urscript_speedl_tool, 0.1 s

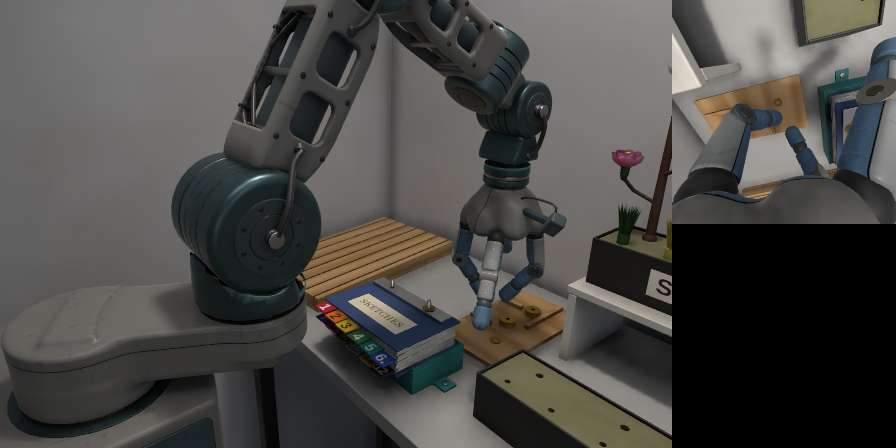R 222 369 670, -1 100 0, -92 0 40, 13, tips 0 -16 157, 124 0 138, 0 16 157, -124 0 138. Base. Camera 471, -1 37 93, 100 2 0

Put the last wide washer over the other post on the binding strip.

speedl(in_tool([-0.013, -0.018, 0.111, 0.00, 0.00, 0.00]), a=5)
rq_move(234)
set_thumb([0.000, 0.000, 0.000])
set_index([0.000, 0.000, 0.000])
set_middle([0.000, 0.000, 0.000])
set_ring([0.000, 0.000, 0.000])
set_base([0.000, 0.000, 0.00])
